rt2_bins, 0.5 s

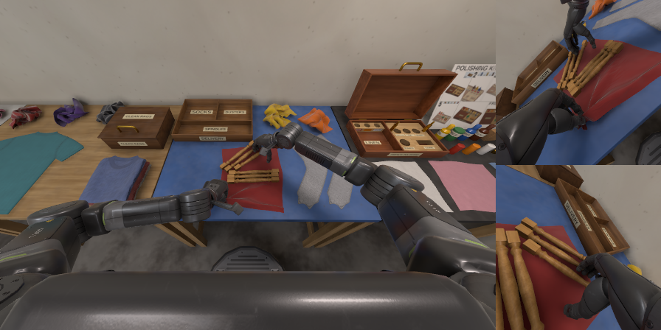R 544 -65 26, 1 0 -100, 77 63 0, 70, tips 15 4 125, 21 89 125, 4 89 125, -13 90 121, -27 90 109. L 320 95 35, -1 0 -100, -98 18 1, 0, tips 18 -47 125, 21 -61 126, 3 -46 125, -13 -47 122, -27 -49 109. Base. Head 0 54. Camera 67 0 623, 58 0 -82, 0 -100 0

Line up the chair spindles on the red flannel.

0 128 128 122 128 128 128 69 128 128 128 128 128 128 128 128 128 128 128 128 128 128 128 128 128 128 128 128 128 255 128 128 128 128 128 128 128 128 128 128 128 128 128 128 128 128 128 128 128 128
